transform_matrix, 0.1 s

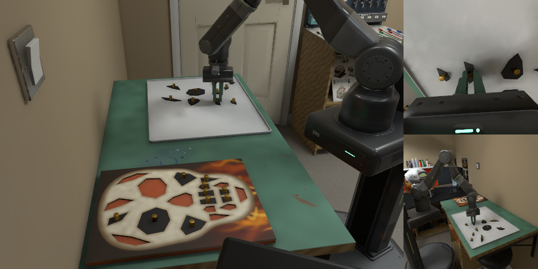R 279 -476 22, 0 0 -100, 84 -54 0, 11. Base. Camera 911 547 571, -41 -75 -51, -88 48 0
matrix: 0.538 0.843 -0.003 0.279 0.843 -0.538 0.000 -0.476 -0.001 -0.003 -1.000 0.022; gripper: 0.011
base: 0.000 0.000 0.000

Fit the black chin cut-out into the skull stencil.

matrix: 0.539 0.842 -0.002 0.279 0.842 -0.539 -0.001 -0.476 -0.002 -0.001 -1.000 0.025; gripper: 0.000
